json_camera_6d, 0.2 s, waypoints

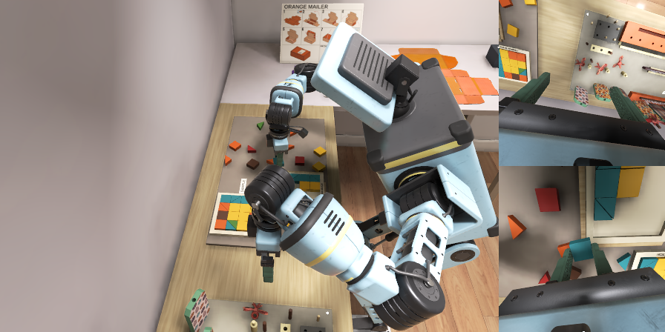R 109 -25 1365, 4 71 70, 9 70 -71, 35. L 46 190 809, 4 71 70, -11 70 -70, 110. Base. Camera 1831, -4 -71 -70
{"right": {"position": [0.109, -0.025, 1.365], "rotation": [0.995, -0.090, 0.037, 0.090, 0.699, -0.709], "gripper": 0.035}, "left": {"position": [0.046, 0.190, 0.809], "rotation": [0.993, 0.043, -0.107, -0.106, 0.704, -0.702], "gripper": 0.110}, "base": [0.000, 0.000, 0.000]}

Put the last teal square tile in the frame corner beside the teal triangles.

{"right": {"position": [0.125, 0.008, 1.343], "rotation": [0.998, 0.004, -0.060, -0.045, 0.699, -0.714], "gripper": 0.027}, "left": {"position": [0.046, 0.190, 0.809], "rotation": [0.993, 0.044, -0.107, -0.106, 0.705, -0.702], "gripper": 0.110}, "base": [0.000, 0.000, 0.000]}
